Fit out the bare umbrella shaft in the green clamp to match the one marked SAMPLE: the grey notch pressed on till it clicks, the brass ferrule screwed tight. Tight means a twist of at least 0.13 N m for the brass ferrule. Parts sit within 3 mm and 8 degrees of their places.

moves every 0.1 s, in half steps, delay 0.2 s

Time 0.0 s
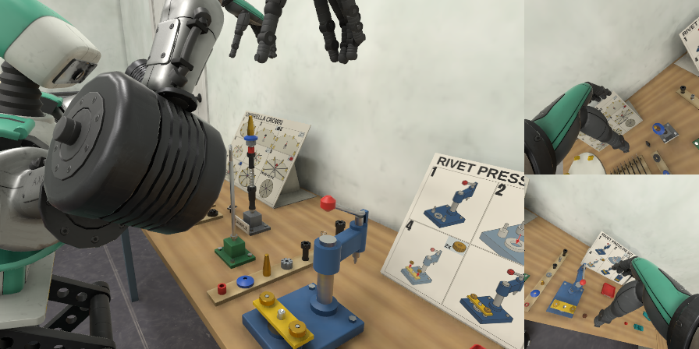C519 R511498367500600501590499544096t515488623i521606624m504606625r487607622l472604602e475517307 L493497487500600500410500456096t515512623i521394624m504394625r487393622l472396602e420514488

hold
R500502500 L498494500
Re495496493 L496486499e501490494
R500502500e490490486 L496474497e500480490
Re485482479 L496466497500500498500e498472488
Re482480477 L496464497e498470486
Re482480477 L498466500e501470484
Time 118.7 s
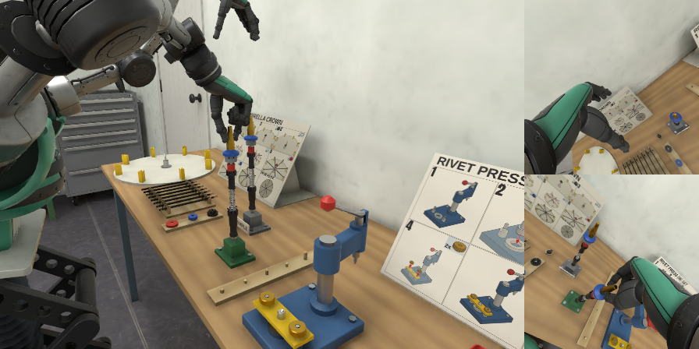C519 R480539435500600500585500552003t514534625i516559626m506544569r490540561l479540555e458486336 L481485501500600500410500456096t515512623i521394624m504394625r487393622l472396602e409503496

R502498502498606500500
R502498502498606500500t503514495i502488496m500500497l500501498
R502498502498606500500i502489496m500500497r500501499e486492599
R500498502498604498500
R500498502500604498500
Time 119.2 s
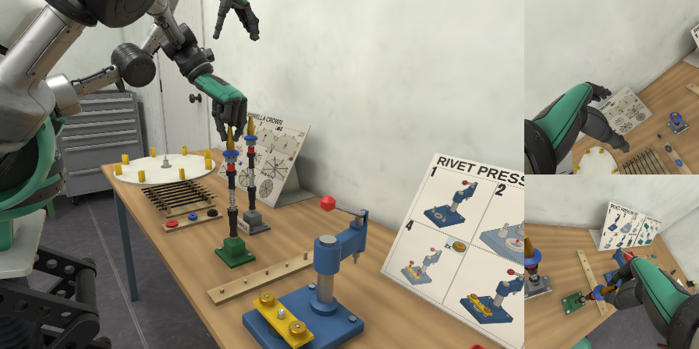C519 R480539435500600501592500461003t513533625i516558625m506544565r490541557l478541552e454476361 L481485501500600500410500456096t515512623i521394624m504394625r487393622l472396602e409503496

R500496502500606500500t506515496m500501499r499501499
R502496502500606502500e502526561
R501498504502604500500e497520558
R501498504502598500500e484508548
R500498502502562500500
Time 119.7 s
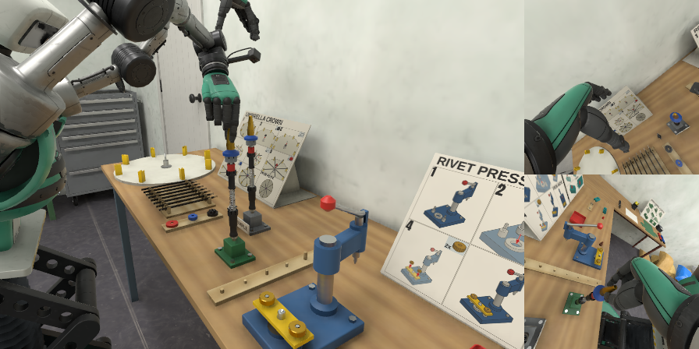C519 R480539435500600500521500402003t513534624i516559625m506545562r490542556l478541551e452479381 L481485501500600500410500456096t515512623i521394624m504394625r487393622l472396602e409503496

R502496502502524500500
hold
Rt505512496i502486495r500501500l500501500
Rt503509497i501489496
R500498502502498502500t500503499i500496499l501500500
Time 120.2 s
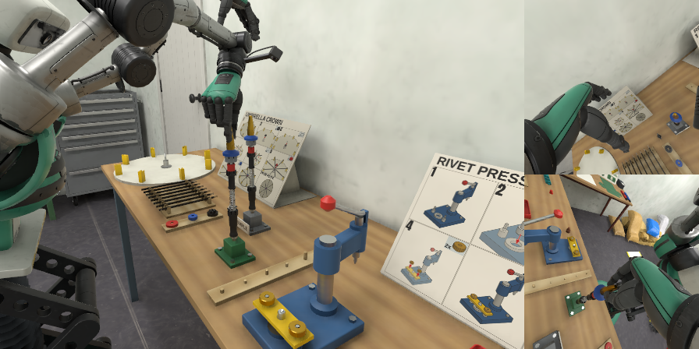C519 R480539436501600500475500403002t515535624i516560626m506545562r490543556l478542551e450480387 L481485501500600500410500456096t515512623i521394624m504394625r487393622l472396602e409503496

R500498500500490502500t499499500i500501500r500499500l500499500
R500500500500454502500t499498500i500501500e503494484
R500500500500416502500i500502500
R498500500500398502500t500498500i500502500
R498498498500396500500t500495500i500504500m500500502r500500501l501500501
R500500498500396500500t500496500i499502500m500497504r500498503l501500503e495472432
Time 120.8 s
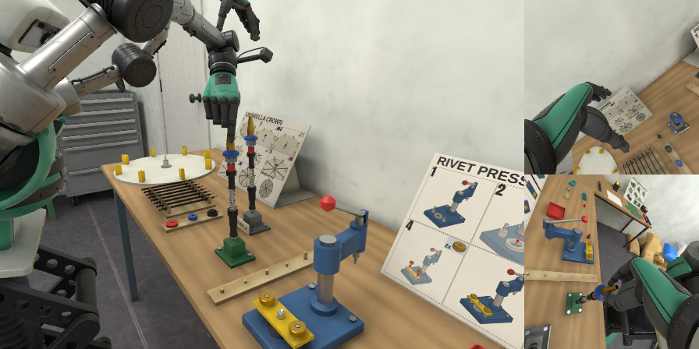C519 R480539436500600500516500401006t514533624i516563626m506545562r490542556l478541551e450479384 L481485502500600500410500456096t515512623i521394624m504394625r487393622l472396602e409503496

R500500498500394500500m500500505r500499506l501499503
R498500500500394502500m500499507l501498505
R498500500500396502500r500500503l500499504
R498500498500396502500i500499499m500500502r500500502l500499504e529528397
R498500498502394500500m500500502r500500502l500500502
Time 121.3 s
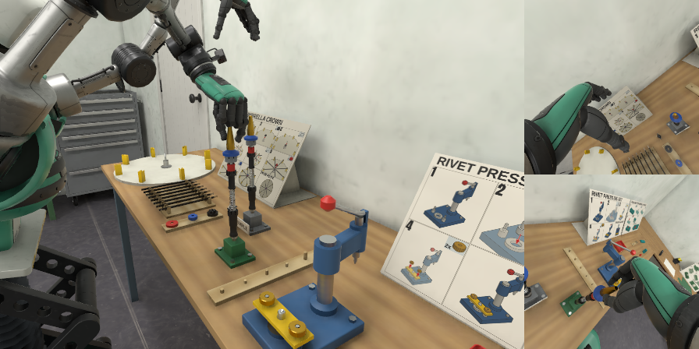C519 R480539436500600500590500457011t514529624i515566626m506544569r490540562l479539556e451473365 L481485502500600500410500456096t515512623i521394624m504394625r487393622l472396602e409503496

R500500498502396502500m500500502r500500502
R500500500502396502500r500500502l501500501
R500502500502396502500m500500502e514560413
R498502498502394502500r500500501
R498502498502394502500
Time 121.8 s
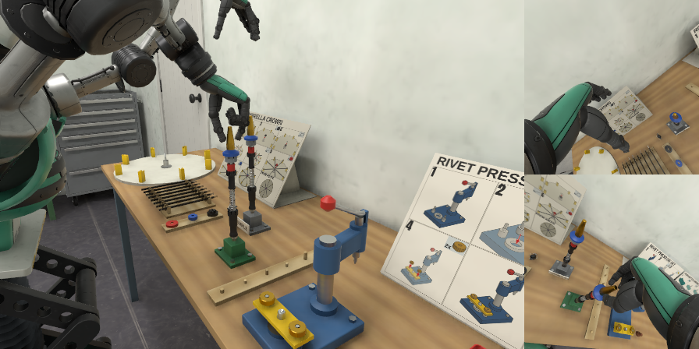C519 R480539435500600500587500549010t514529624i515565625m507543572r490540565l479539559e458484340 L481485501500600500410500456096t515512623i521394624m504394625r487393622l472396602e409503496

R502500500502402502500
R504500501502438502500e510530487
R502500500502476502500
hold
hold
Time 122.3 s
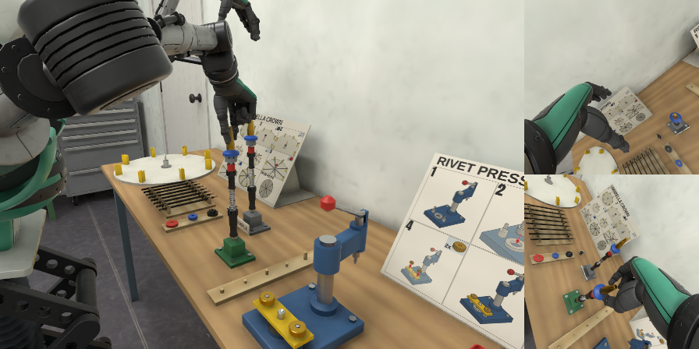C519 R480539435501600500530500595010t514529624i515565625m507543574r490540566l479539560e462498328 L482485501500600500410500456096t515512623i521394624m504394625r487393622l472396602e409503496

hold
hold
R500500500500502500500t501505500i501496500
R498500500500504500500
R498498500500506500500t500505500i500496500
R500498500500506500500t500499500i500496500
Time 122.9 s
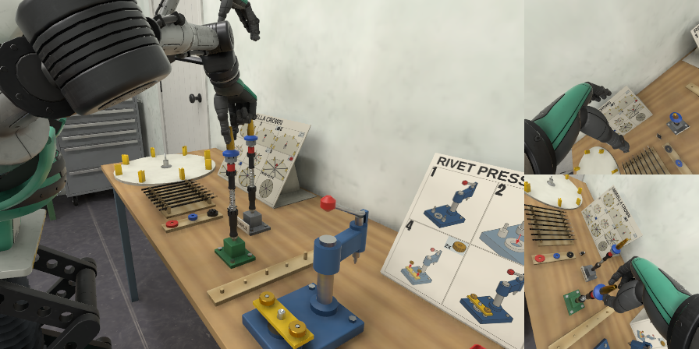C519 R480539435500600500530500595009t515530624i515564625m507543574r490540566l479539560e462498328 L481485501500600500410500456096t515512623i521394624m504394625r487393622l472396602e409503496

R500500500500504500500t500501500i499499500
R500500500500510500500t501506498i501495498r500500499l500500499
R500500500500546500500t501512497i501491497m500500497r500500497l500500497
R500500500498582500500t501513496i502489496
R500498500498600498500m500500497r500500497l501500497
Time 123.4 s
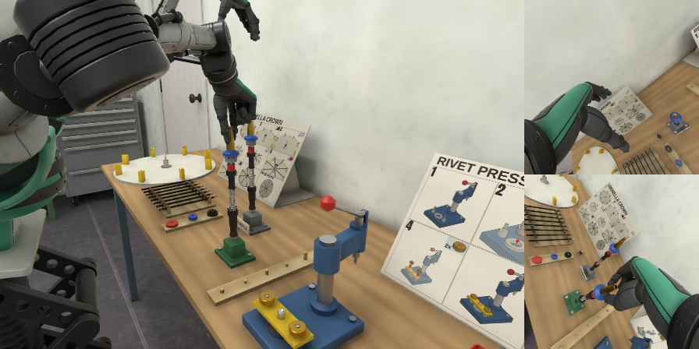C519 R480539435500600500536500593004t515533624i516560625m507543574r490540566l479539559e462497328 L481485502500600500410500456096t515512623i521394624m504394625r487393622l472396602e409503496

R500498500500604498500t502512496i502489496m500500497r500500497e481432564
R502498500500606498500m500500497l501501498
R502498500500606498500m500500497r500500497l500500498
R502498500498606498500e483454603
R502496502498606500500t503514496i501491497m500500497r500501497l500500498
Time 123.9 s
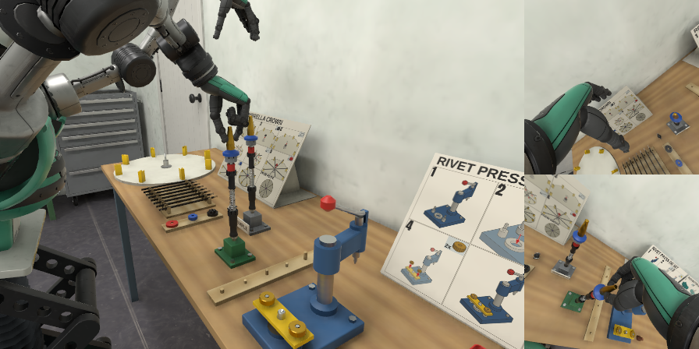C519 R480539435500600501594500535003t514534624i516559625m507544569r490540561l479539555e457483340 L481485501500600500410500456096t515512623i521394624m504394625r487393622l472396602e409503496

R502496502498606500500
R502498502500606500500m500500497l500501498e486492597
R502496502500604498500
R500496502500604500500t506514496i501492498m500501498r500501499l500501499
R502496502500606500500
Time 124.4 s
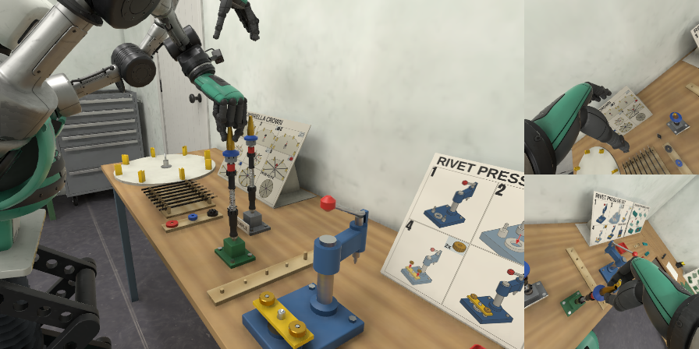C519 R480540435500600501583500444003t512533624i516558624m507544565r490541557l479540552e453475366 L481485501500600500410500456096t515512623i521394624m504394625r487393622l472396602e409503496

R502498502500606500500e502526563
R502500502500604500500r499501499l500501499e495520556
R500500502502598502500e484508548
R500498502502562502500t504513496i502488496l500501500
R500498502502524502500
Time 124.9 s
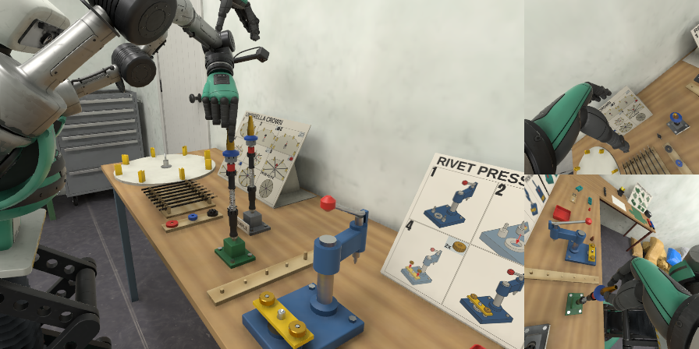C519 R480539435501600500503500400002t514535624i516560625m507545563r490542556l478541551e452480383 L481485502500600500410500456096t515512623i521394624m504394625r487393622l472396602e409503496

hold
Rt502508498i501491497r500501500
Rt502504499i501494498
Rm500500502r500500501l501499501
Rr500499502l501499502
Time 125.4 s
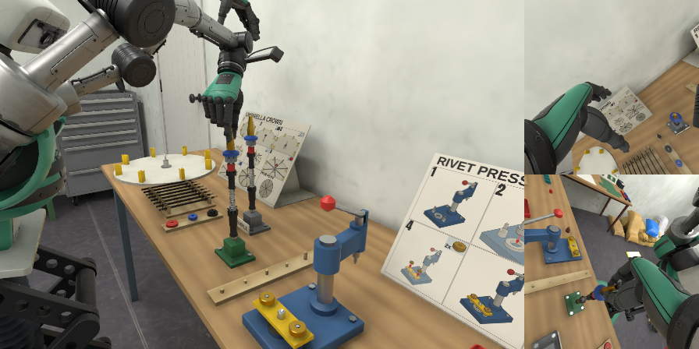C519 R480539436500600500475500403002t515535624i516560625m507545563r490543556l478542551e450481387 L481485501500600500410500456096t515512623i521394624m504394625r487393622l472396602e409503496

hold
hold
R498500502500498500500t500502499i500497499
R498500502500490500500t499500500i500499500r500500499l500500499
R500500500500456500500t500499500i500501500e500492486
R500500500500418500500t500498500i500501500
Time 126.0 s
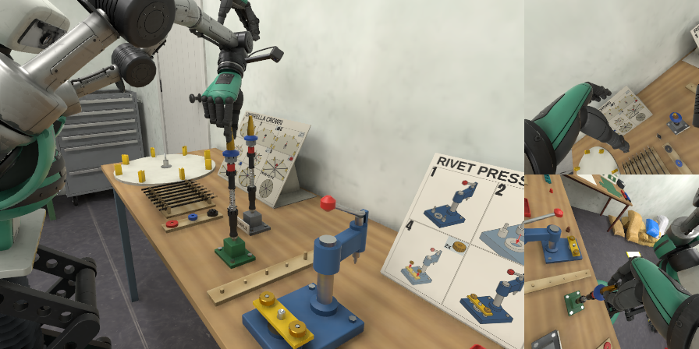C519 R480539436500600500476500403003t516535624i516561626m507545565r490542558l478541553e450481387 L481485501500600500410500456096t515512623i521394624m504394625r487393622l472396602e409503496

R500500500500398500500t500497500i500502500
R498498498500394500500t500497500i500503500
R498498498500396500500t500497500r500500501l500500501
R500498498500396500500i500501499m500498504r500500502e498478425
R500500498500394500500t500498500m500499504r500499506l501498505
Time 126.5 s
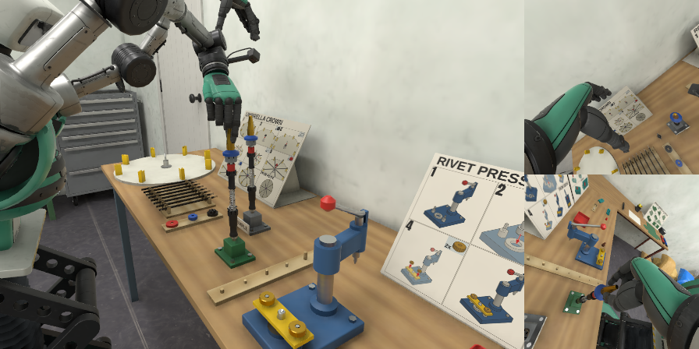C519 R480539436500600501543501410008t515532624i516564626m507545565r490542557l478541552e450476378 L481485502500600500410500456096t515512623i521394624m504394625r487393622l472396602e409503496

R498500498500394500500l501498505e520508404
R498500500500396502500m499500502l500500503e533530398
R500500498500396502500m499500502r500500502l500500502
R500502498500396502500m500500502r500500502
R500500500502396500500m500500502r500500502
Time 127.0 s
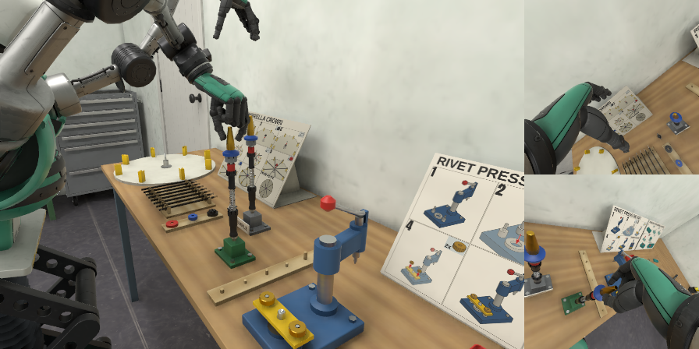C519 R480539436500600500599500484010t515529624i516566625m507543569r490541563l478539557e454476355 L481484501500600500410500456096t515512623i521394624m504394625r487393622l472396602e409503496

R498502500502396502500m500500502l501500501e514560411
R498502498502394502500m500500502r500499501
R500502498502394502500m500500502l500500501
R502500498502402502500m500500502
R502500500502438502500e510532487
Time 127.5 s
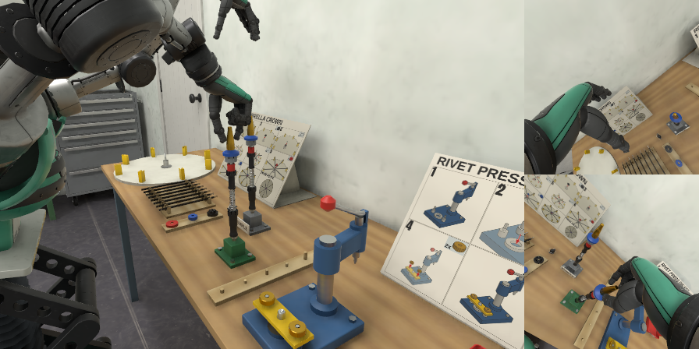C519 R479539435501600499570500572010t515529624i516566625m506543572r490541565l479539559e460490332 L481485501500600500410500456096t515512623i521394624m504394625r487393622l472396602e409503496

Rm500501501
R500500500502496502500
hold
hold
hold
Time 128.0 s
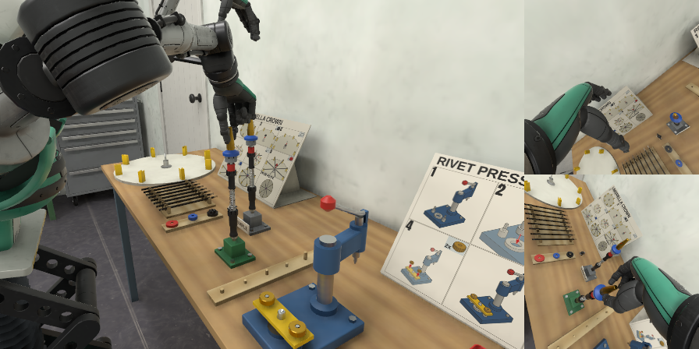C519 R480539435501600500530499595010t515529624i516566625m506544574r490540566l478539559e462498328 L481485502500600500410500456096t515512623i521394624m504394625r487393622l472396602e409503496

hold
R500498500500502500500t500504500i500498500
R498498500500504500500
R498500500500506500500i500497500
R500500500500506500500t500503500
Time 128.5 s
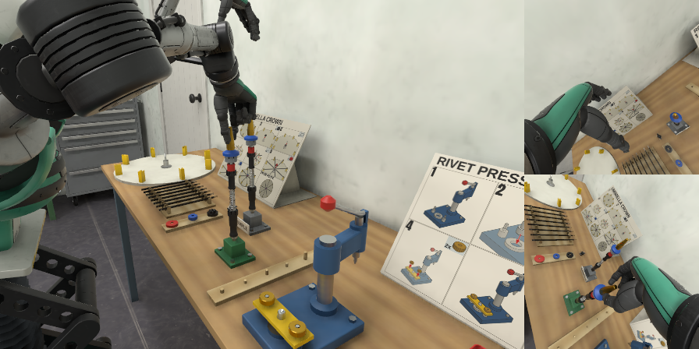C519 R480539435500600501531499595008t515531624i516565625m506544574r490540566l478539559e462498328 L481485501500600500410500456096t515512623i521394624m504394625r487393622l472396602e409503496

R500500500500506500500t500499500i500497500
R500500500498512500500
R500500500498544500500i500497500
R500500500500580500500t500499500i500497500e484450524
R498498500500600500500t500501500i499500500
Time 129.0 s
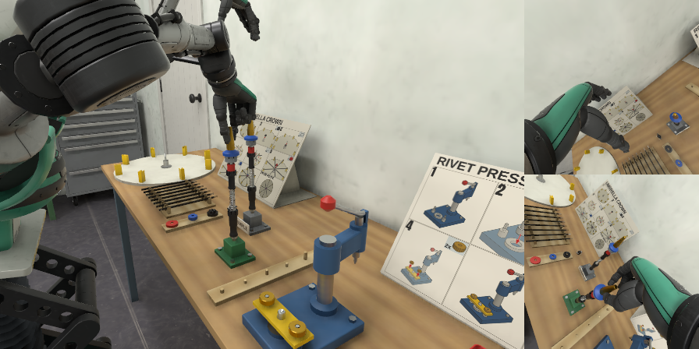C519 R480539435500600500540500592006t515531624i516561625m506544574r490540566l478539559e462497328 L481485501500600500410500456096t515512623i521394624m504394625r487393622l472396602e409503496

R498498500498606498500t500506499i500496499m500500499r500500499l501500499
R500498500498606498500t501511497i502491497m500500497r500500497l501500497e485436583
R502498500498606498500t501512496i502489496
R502498500498606498500m500500497r500500497l501500497
R502498502498606498500t503513497i501490497m500500497r500500497e481466606
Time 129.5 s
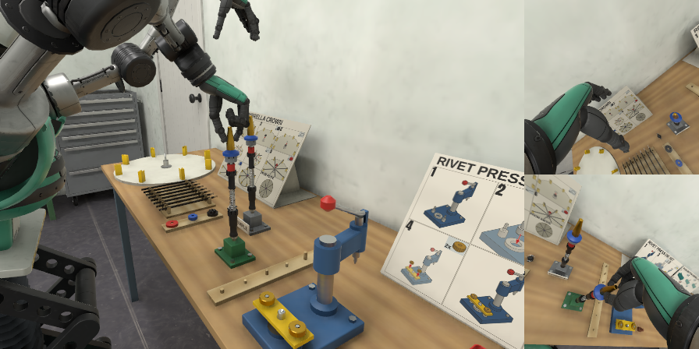C519 R480539435499600501597500526003t514533624i516559625m506544572r490540564l479539557e458483340 L481485501500600500410500456096t515512623i521394624m504394625r487393622l472396602e409503496

R500496502498606498500m500500497r500500497l500500498
R500496500498606498500t504513496m500500497r500500497l500500498
R502498502498606500500t505513496m500500497r500501497l500500498e489502589
R500498502500606500500
R500496502500604498500m500500497r500501498l500501498
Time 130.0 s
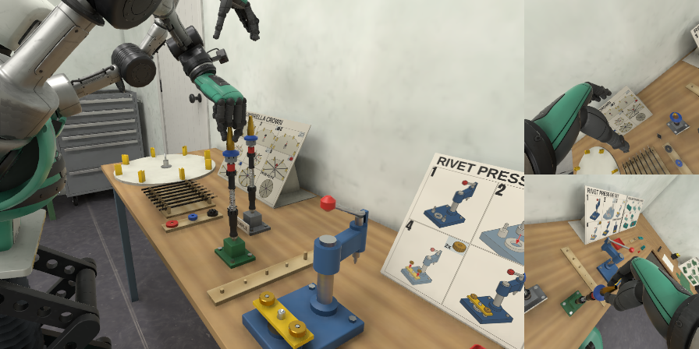C519 R480540435500600501577500436003t513533624i516559625m507544568r490540560l479539554e453476366 L481485502500600500410500456096t515512623i521394624m504394625r487393622l472396602e409503496

R500498502500604500500
R500498502500604500500m500500497r500501499e497522558
R500498502500598500500e481508552
R500496502500564500500t504510497m500501499r499501499l500501499
R500496502
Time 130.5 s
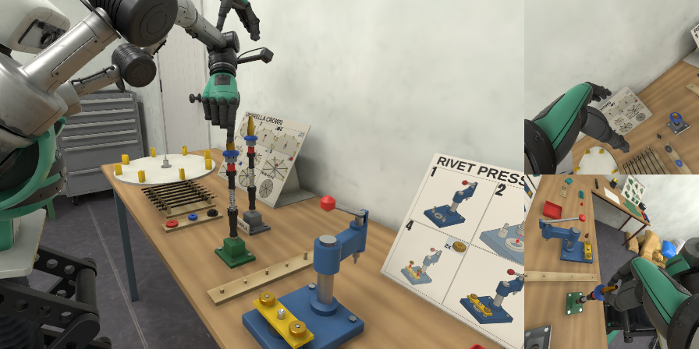C519 R480540435500600501503500400002t514535624i516560625m507544564r490541557l479540552e452480383 L481485501500600500410500456096t515512623i521394624m504394625r487393622l472396602e409503496

hold
Ri502487496r500502499l500501500
Rt502507498i501490497r500501500
Rt501502499i501497499
R500498500500490500500t500499500i500501500r500499500l500499500
R498498500500456500500t500499500i500501500r500499500e501490484
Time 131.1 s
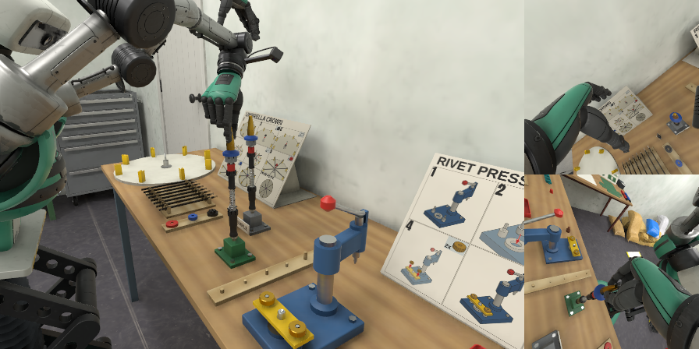C519 R480540436500600500475500403003t515535624i515561626m507545563r490543556l478542551e450481387 L481485501500600500410500456096t515512623i521394624m504394625r487393622l472396602e409503496

R498498500500420502500t500498500i500501500
R500500498500400502500t500497500i500502500
R500500498500396500500
R500500498500396500500t500497500m500499503r500499502l501499502e494472436
R500498498500398500500r500499504l501499503
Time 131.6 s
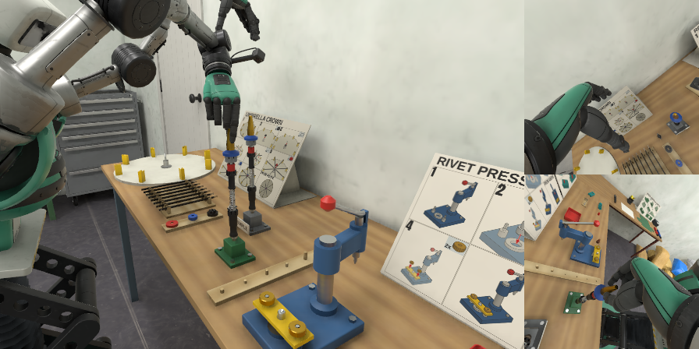C519 R480540436500600500533500406007t515532624i516564626m507545563r490542556l478541551e450478381 L481485502500600500410500456096t515512623i521394624m504394625r487393622l472396602e409503496

R498498498500398500500t500498501m500499507r500499507l501498504
R498500500500398500500m500500505l501499505
R498502500500398502500r500500504e530526402
R498500498500404502500m499500502r500500502l500500503
R500500498500440500500m499500502r500500502
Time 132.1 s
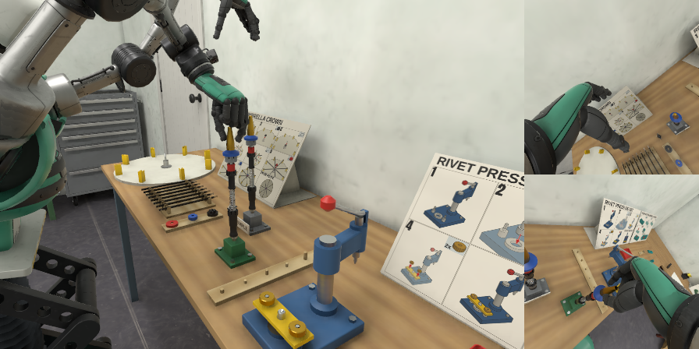C519 R480539436500600500596500471010t515529625i516565626m507544570r490540563l479539557e452474361 L481485501500600500410500456096t515512623i521394624m504394625r487393622l472396602e409503496

R500500500502478500500m500500502l500500502
Rm500500502r500500501
R500500502500500500500m500500502
Rm500500502
Rt501504500i500495500
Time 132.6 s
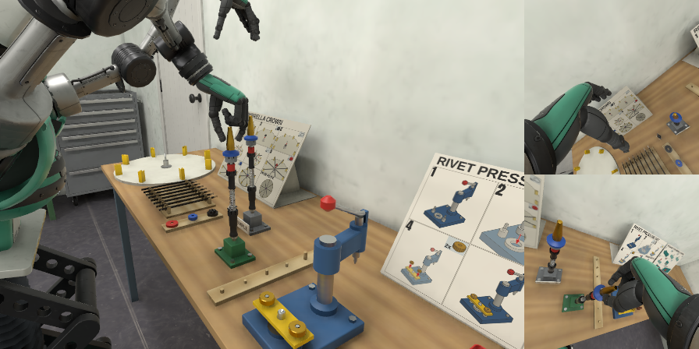C519 R480539436500600500600500508010t515529625i516565626m506544573r490540566l478539560e456479348 L481485502500600500410500456096t515512623i521394624m504394625r487393622l472396602e409503496

R500500498500504500500t500506500i500493500
R500498498t500506500i500493500
R500498498500504500500t500500499i501493499
R500500498500506500500t500505498i501495498
R500500500500506500500t501511497i502491497m500500498r500500498l500500498
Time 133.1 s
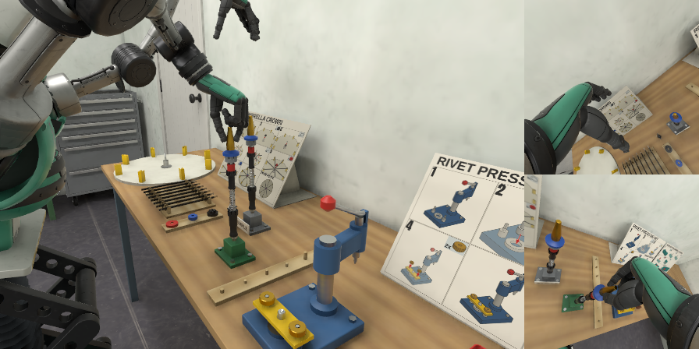C519 R480539435500600500600500506005t515532625i515560626m506544574r490540566l478539560e456479349 L481485501500600500410500456096t515512623i521394624m504394625r487393622l472396602e409503496

R498498500500512500500t501516496i502488496m500500497r500500497l501500497
R498498500500544500500t502516495i502487495m500500497r500500497
R500498500500578500500m500500497r500500497l501501497
R502498502500598500500m500500497r500500497e485484591
R500498502500602498500t502515496m500500497r500500497l500500498
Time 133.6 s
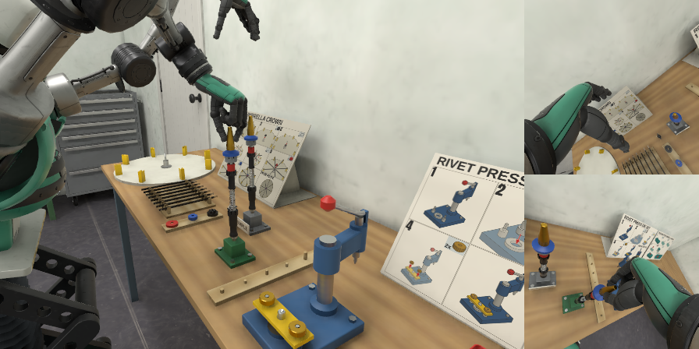C519 R480539435500600500598500483003t515533625i516558626m506544571r490540563l479539557e456477353 L481485501500600500410500456096t515512623i521394624m504394625r487393622l472396602e409503496

R500496500498602498500t504515496m500500497r500500497l500500498
R500496500498600500500
R500498502500600500500t508515496m500500497r500501497l500501498e497520566
R498498502500602498500
R498496502500602500500t510514496m500500497l500501498e494518552
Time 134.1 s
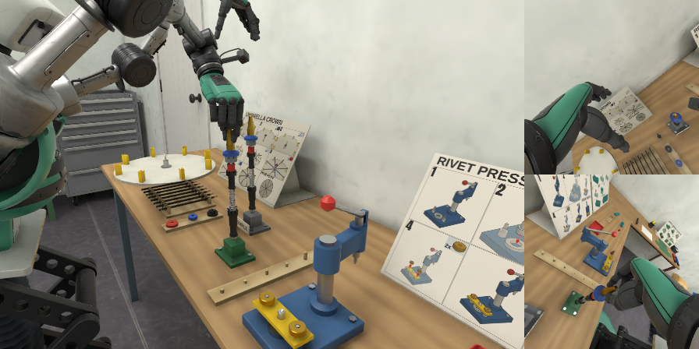C519 R480540435500600500546500411002t510533624i517558625m506544567r490540559l479540553e453478375 L481485501500600500410500456096t515512623i521394624m504394625r487393622l472396602e409503496

R498498502500594500500t508512496i501489496r500501499e482506546
R495498503500560500500t506513496i501488496m500501498l500501499
Rt500510497i501487496r499502499
Rt497506498
R491498505502498500500
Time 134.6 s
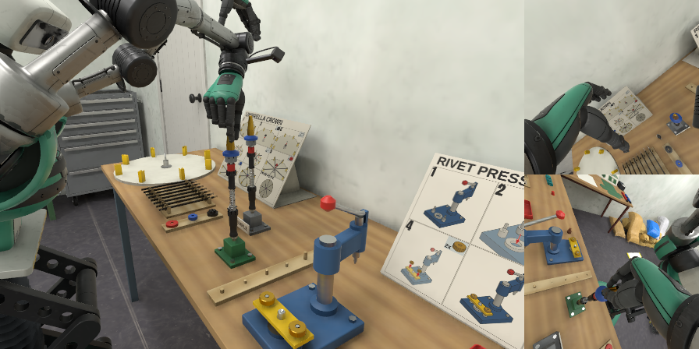C519 R481540435500600500475500403000t520540623i517557625m507545563r490542556l478541551e450481387 L482485501500600500410500456096t515512623i521394624m504394625r487393622l472396602e409503496

R491498505
hold
R496498501500500500500
hold
Rt496507498i502488495
hold
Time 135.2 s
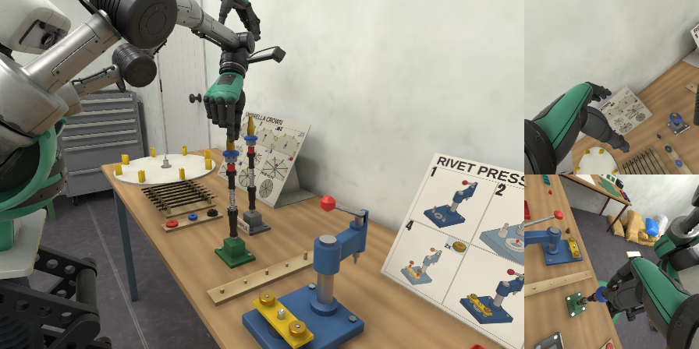C519 R481539435501600500474500404000t519539623i516556625m507545563r490543556l478542551e451481386 L482485501500600500410500456096t515512623i521394624m504394625r487393622l472396602e409503496

Rt497506498i502490496
R493498505502496500500t499503499i501496499
R491498507502490502500t501500500i500501501
R491500505502460502500t500499500i499501500
R491500503502422502500t499498500i499501500e483470479
R494500501500400502500t498497500i499502499e481462465
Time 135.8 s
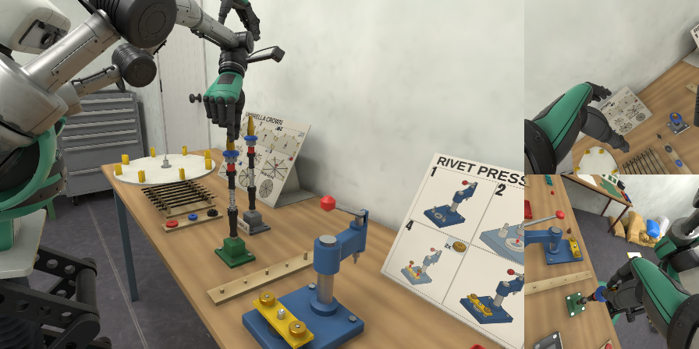C519 R481539435501600500476500403000t520538624i517557626m507545563r490543556l478542551e451481386 L482485501500600500410500456096t515512623i521394624m504394625r487393622l472396602e409503496

R494500501500394500500t498495500i499504499m500500501
R496500499500394500500t496492500i499506499m500501504r500499502l500499501e511484431
R500500498500394500500t495492500i499506499m500499507r500498506l501498505
R502500498500394500500t497496500i500503500m500498508r500499505l500499504
R500500500500394500500t499500501i500500501l500499503
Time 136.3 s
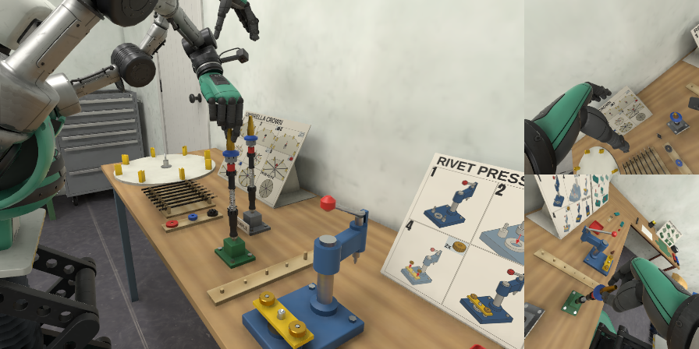C519 R479539435500600500562500421009t517530624i515564625m507545565r490542557l478541552e449474376 L481485502500600500410500456096t515512623i521394624m504394625r487393622l472396602e409503497

R498500500500396500500m500500502r500498503l501499504
R498500500500400500500m500500502r500498504l501499504e514518403
R498498500500430500500
R498498500500470500500m499500502r500500502
Rr500501501
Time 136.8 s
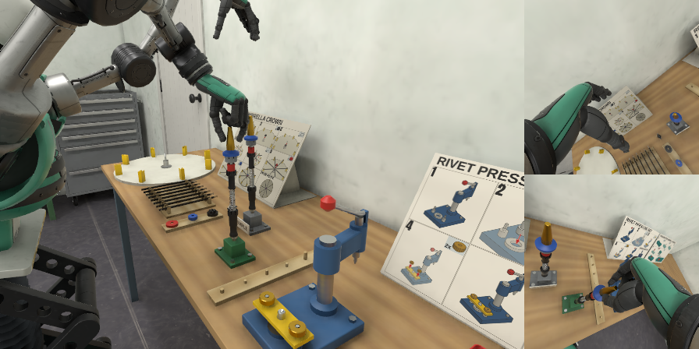C519 R480539435500600500600500501011t516529625i515565626m507543573r490539564l479539559e454476352 L481485501500600500410500456096t515512623i521394624m504394625r487393622l472396602e409503496

R500500502502500500500
hold
Rt499503500i500497500
R500498498500502500500t499506500i500494500
R500498498500504500500t500506500i501493500
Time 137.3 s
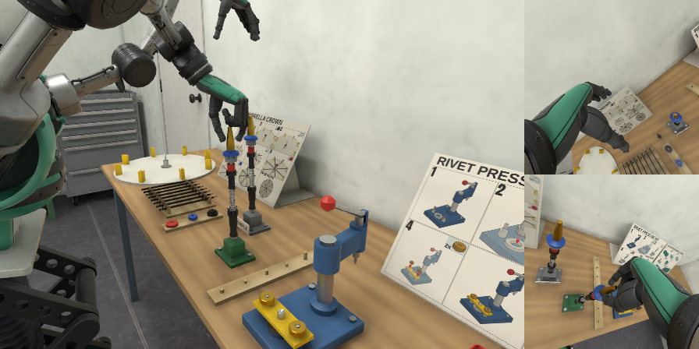C519 R480539435500600500600500508011t516529625i515565626m506543574r490540566l479539559e455477348 L481485502500600500410500456096t515512623i521394624m504394625r487393622l472396602e409503497

R500500500500504500500t500501500i501493500
R500500500500504500500i501495500
R500500500500504500500t501508498i501494498
R500500500500508500500t501514496i501490496m500500497r500501498l500501498
R500500500500538500500t502518495i502487495r500500497l501500497
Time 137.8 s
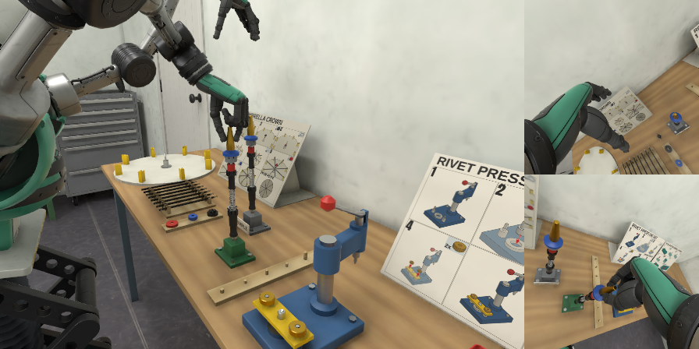C519 R480539435500600501600500504005t515531625i516558627m506543574r490540566l479539559e454477349 L481485501500600500410500456096t515512623i521394624m504394625r487393622l472396602e409503496

R500498500500574500500t502517495m501500497r500500497l501501497e486480573
R500498502498594500500m501500497r500500497l501501498
R500498502498600500500t505516495m500500497r500500497l500500498
R500498500500602498500m500500497r500500497l500500498e490504587
R500498500500602498500t509515496m500500497r500501497l500500498
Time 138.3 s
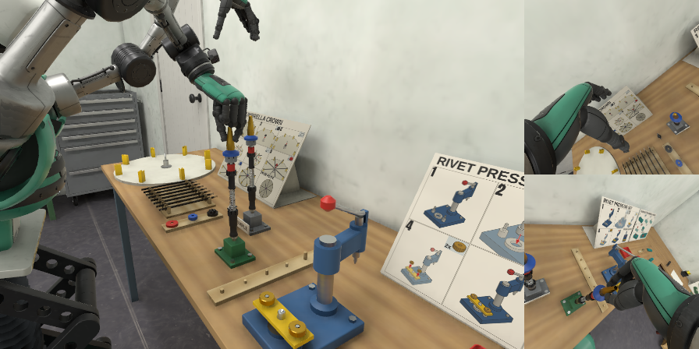C519 R480539435500600500588500452002t510533625i517557626m507544570r490540562l479540556e452474361 L481485502500600500410500456096t515512623i521394624m504394625r487393622l472396602e409503496

R500498500500602500500t511515496i501488495m500500497r500501497l500501498
R500498502500602500500
R500498502500602500500t513515496m500500497r500501498l500501498e506528552
R500498502500600500500e495518546
R502498502500568500500
